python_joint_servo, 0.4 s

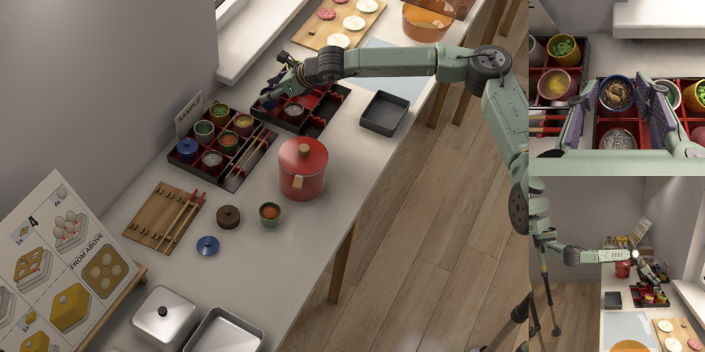R joints 56 96 -97 84 -107 45 37, 959 -140 79, 69 2 -72, 3 -100 0, 53. Torso joints 601. Base. Camera 335 884 1247, 32 -52 -79, -84 -54 1
arm.servo_j([0.978, 1.681, -1.699, 1.466, -1.874, 0.792, 0.643])
arm.gripper.move(0.053)
torso.move(0.601)
base.move(0.000, 0.000, 0.000)

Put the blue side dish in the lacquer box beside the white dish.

arm.servo_j([0.976, 1.655, -1.720, 1.467, -1.913, 0.772, 0.662])
arm.gripper.move(0.046)
